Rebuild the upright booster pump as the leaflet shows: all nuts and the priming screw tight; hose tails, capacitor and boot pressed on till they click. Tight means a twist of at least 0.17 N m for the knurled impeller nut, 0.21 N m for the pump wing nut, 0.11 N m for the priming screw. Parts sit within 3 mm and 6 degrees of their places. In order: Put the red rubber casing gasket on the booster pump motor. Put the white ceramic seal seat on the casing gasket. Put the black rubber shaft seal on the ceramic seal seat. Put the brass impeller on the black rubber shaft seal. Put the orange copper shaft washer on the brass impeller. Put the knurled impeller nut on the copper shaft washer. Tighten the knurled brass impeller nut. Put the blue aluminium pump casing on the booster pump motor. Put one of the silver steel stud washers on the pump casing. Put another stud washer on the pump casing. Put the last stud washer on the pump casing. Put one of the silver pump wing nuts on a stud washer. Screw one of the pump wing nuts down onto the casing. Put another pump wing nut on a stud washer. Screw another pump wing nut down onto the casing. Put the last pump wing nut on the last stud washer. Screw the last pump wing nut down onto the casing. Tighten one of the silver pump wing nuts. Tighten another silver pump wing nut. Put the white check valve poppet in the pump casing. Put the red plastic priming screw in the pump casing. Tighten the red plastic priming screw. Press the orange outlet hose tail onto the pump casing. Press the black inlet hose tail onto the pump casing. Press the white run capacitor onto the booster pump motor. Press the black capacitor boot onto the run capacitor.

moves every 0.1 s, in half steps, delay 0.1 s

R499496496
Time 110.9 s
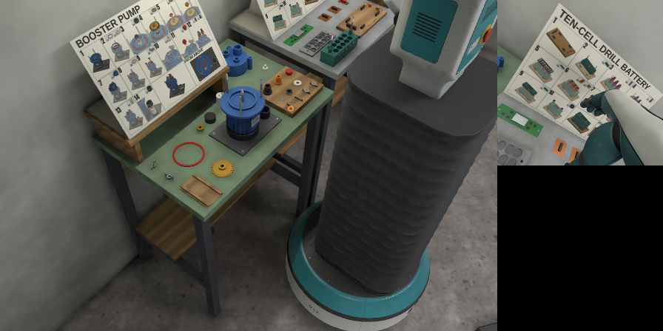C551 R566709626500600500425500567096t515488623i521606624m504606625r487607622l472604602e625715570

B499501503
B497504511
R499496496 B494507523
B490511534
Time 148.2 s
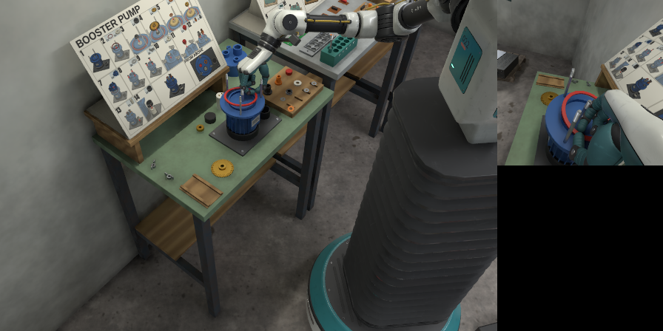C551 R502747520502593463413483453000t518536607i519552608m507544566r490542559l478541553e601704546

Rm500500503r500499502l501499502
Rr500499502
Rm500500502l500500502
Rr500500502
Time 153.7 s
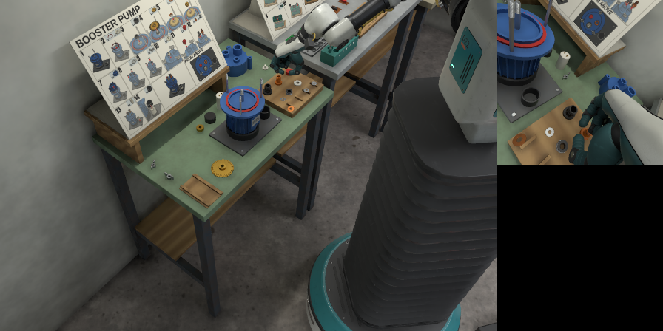C551 R531758554505599490405508532004t517533607i518561608m506543574r490541566l479539560e624675568

R549556555516526505500
R532548535511518503500
R515536515506510503500
R502520504
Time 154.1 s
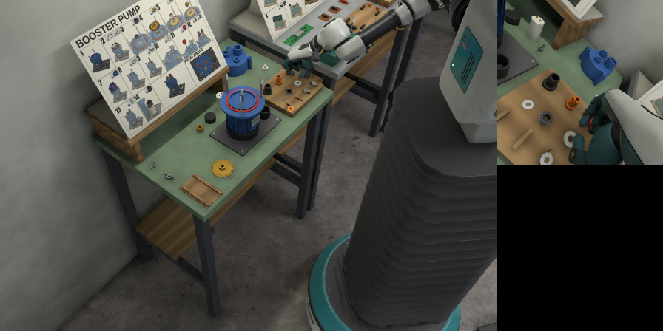C551 R540768564500600499412501547004t517533607i518561608m506543574r490541566l479539560e634686561

hold
R499498498502500499500
hold
hold
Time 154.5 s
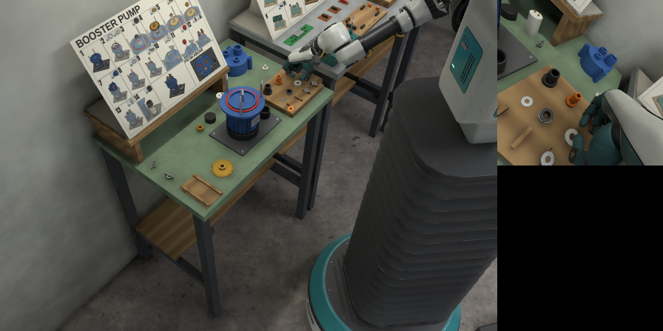C551 R540770565500600500412500548004t517533607i518561608m506543574r490541566l479539560e636690558

Rt500496499i499504500
Rt499489499i498511500
Ri499510500
Rt499493500
hold
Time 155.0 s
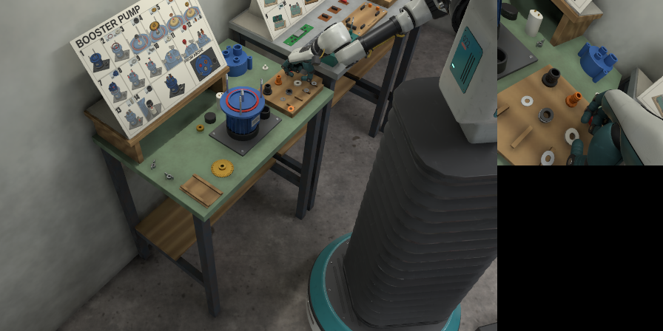C551 R540770565500600500412500548017t517525606i517570608m506543574r490541566l479539560e636690558

hold
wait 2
R499502498
R500516500500502500500
R500528500
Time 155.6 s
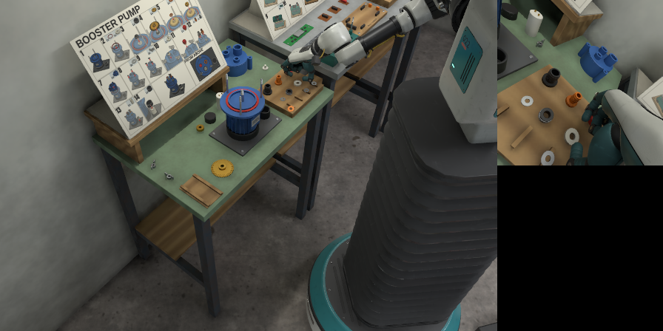C551 R540770565500600500412500548020t516522606i517572608m506543575r490541566l479539560e636691558

R500530500
R501524497
R501514497
hold
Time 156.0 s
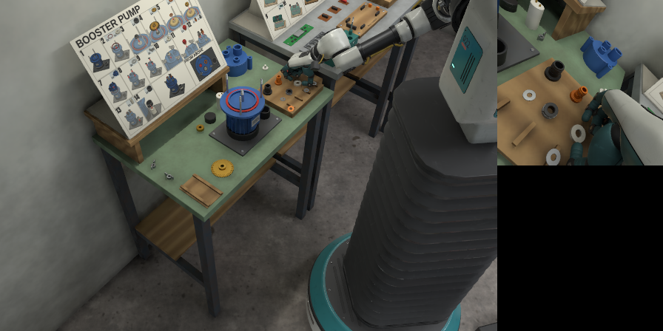C551 R540776565500600500413500548020t516522606i517572608m506543575r490541566l479539560e637697552

hold
Rt501503500i500497501
Rt501505500i500496501
Ri500496501
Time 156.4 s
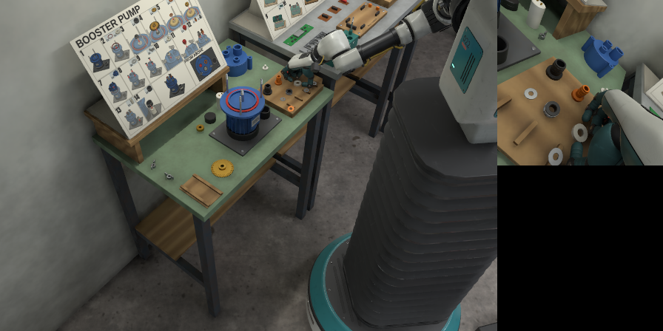C551 R540777565500600500412500548020t516523606i517571607m506543575r490541566l479539560e637698552

Ri500496500
Ri500495500
Rt500501500
R500498500t500497501i501496501
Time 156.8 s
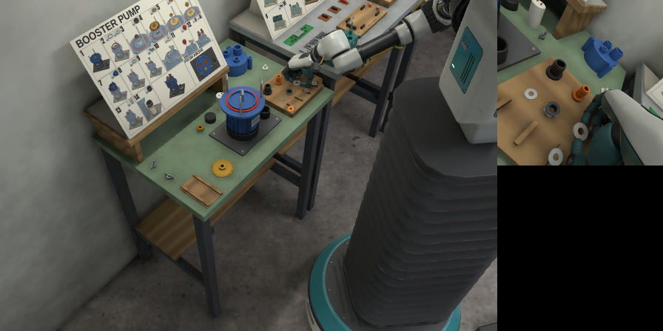C551 R540777565499600500412500548012t517527606i517566607m506543574r490541566l479539560e637698552

Rt500499500i500499500
Rt500503499i500498499m500500497r500500498l500501498
R501500497r500500497l501500497
Rt500504499i500497499m501500497l501501497
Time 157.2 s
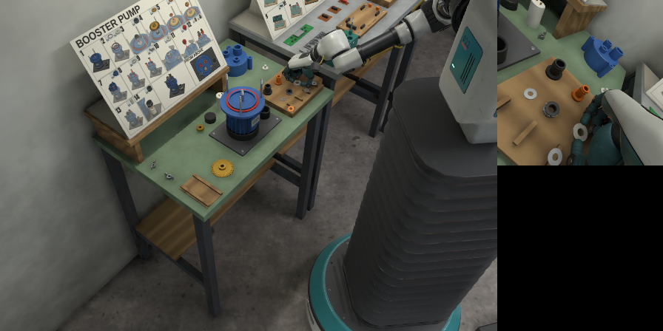C551 R540777565500600500412500548011t517527606i518564607m506543573r490541565l478539558e637698552

Rm501500497r500500497l501501497
Ri500496499m500500497r500500497
Rm500500497l500500498
R499494498m500500497r500500497l500500498
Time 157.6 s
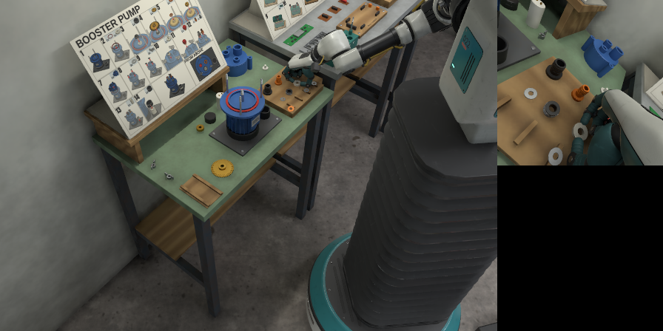C551 R540777565500600500413500548010t517529606i518565607m506543569r490541561l479540555e637698552

R498478496
R494458492502500504500m500501498r500501498l500501498
R483438480504500507500
R473424467506500511500
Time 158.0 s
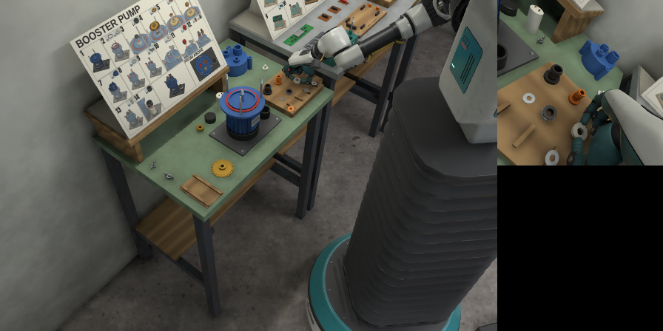C551 R540772564498600501413498549010t518529606i518565607m507544566r490541558l479541553e637695555

R463408456506500512500
R459402452507500514500
R456400451508500516500
R456402451507500514500
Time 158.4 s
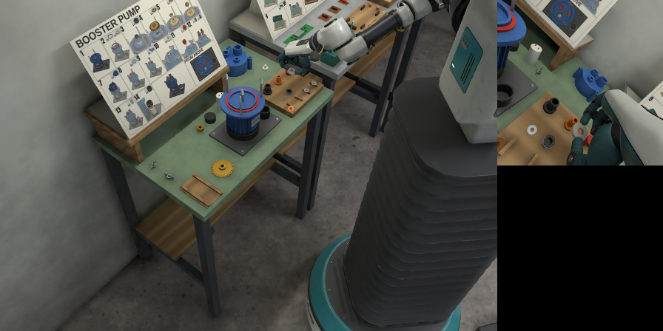C551 R533755557490599505413489548011t518529606i518565608m507544566r490541558l478541552e634686561

R455402449506500511500
R453406448504500507500
R451416445
R447428442
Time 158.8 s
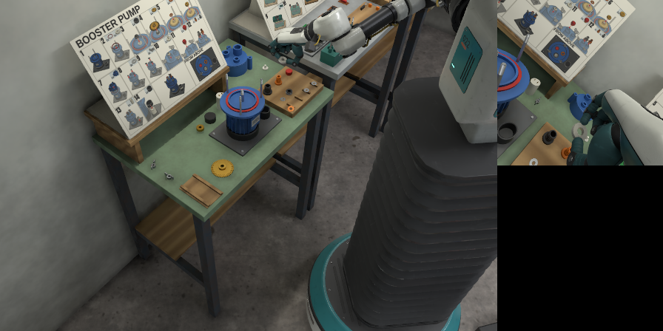C551 R525739549483598508414481548011t518529606i518565607m507544566r490541558l478541552e629685563

R442444438498500496500
R438456433496500493500
R433470429497500490500
R425482422495500487500
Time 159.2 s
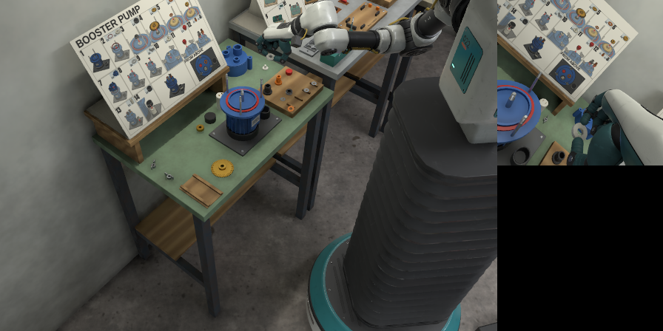C551 R513727536485599507414484549010t518529606i518564607m507544566r490541558l478541552e617711541

R420492416494498485500t500503499i501495498m500500499r500501499
R418502412493498483500
R429520424494500485500
R451544445494500488500
